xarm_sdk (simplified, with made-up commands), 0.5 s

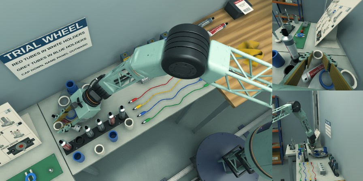R 691 884 956, 7 77 -63, 100 -9 0, 44. Base. Camera 263 751 2099, 31 -24 -92, -53 -85 4
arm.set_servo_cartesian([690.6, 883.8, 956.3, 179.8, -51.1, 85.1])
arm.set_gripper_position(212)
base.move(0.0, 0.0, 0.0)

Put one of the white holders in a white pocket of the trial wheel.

arm.set_servo_cartesian([691.1, 875.8, 1015.8, 180.4, -50.9, 83.0])
arm.set_gripper_position(196)
